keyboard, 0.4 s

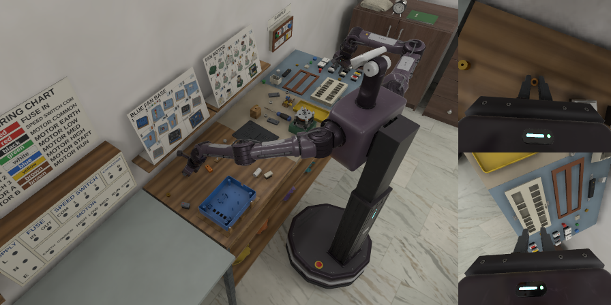R 578 1202 1660, -5 94 34, -59 -30 75, 24. L -324 1416 1095, -46 86 19, 39 0 92, 15. Base. Camera 1440, -5 76 65, 100 6 0

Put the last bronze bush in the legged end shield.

L> d15 r48 w7 e1 x15
